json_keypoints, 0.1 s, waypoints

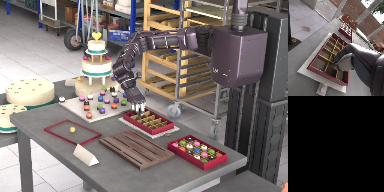R 423 -129 28, -8 3 -100, -4 100 3, 0, tips 12 31 105, 20 42 106, 6 44 105, -8 35 51, -18 34 46. Base. Camera 1372 1408 828, -49 -79 -37, -85 52 3
{"arm": {"points": [433.1, -132.2, 147.5, 423.3, -139.0, 27.7, 422.6, -119.1, 28.3], "thumb": [12.4, 31.5, 104.8], "index": [20.4, 42.4, 105.7], "middle": [5.7, 44.3, 104.6], "ring": [-8.3, 34.9, 50.8], "little": [-18.1, 34.1, 45.8]}, "base": [0.0, 0.0, 0.000]}

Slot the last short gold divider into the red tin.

{"arm": {"points": [433.0, -132.4, 143.4, 423.3, -139.2, 23.5, 422.5, -119.2, 24.1], "thumb": [13.5, 36.5, 103.2], "index": [19.4, 39.2, 104.9], "middle": [5.4, 41.8, 103.3], "ring": [-8.4, 34.1, 51.4], "little": [-17.9, 34.0, 45.7]}, "base": [0.2, 0.3, 0.000]}
